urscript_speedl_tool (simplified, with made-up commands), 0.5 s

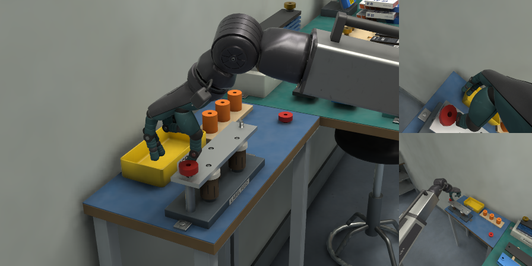R -61 472 852, 0 100 0, -88 0 48, 46, tips 12 16 122, 24 77 123, 6 77 123, -9 32 78, -19 32 70. Base. Camera 575, -2 45 89, 100 4 0

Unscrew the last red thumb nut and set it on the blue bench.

speedl(in_tool([0.064, -0.022, 0.000, 0.00, 0.00, 0.00]), a=5)
rq_move(136)
set_thumb([0.007, 0.000, 0.001])
set_index([0.000, 0.000, 0.000])
set_middle([0.000, 0.000, 0.000])
set_ring([0.000, 0.000, 0.000])
set_little([0.000, 0.000, 0.000])
set_base([0.000, 0.000, 0.000])
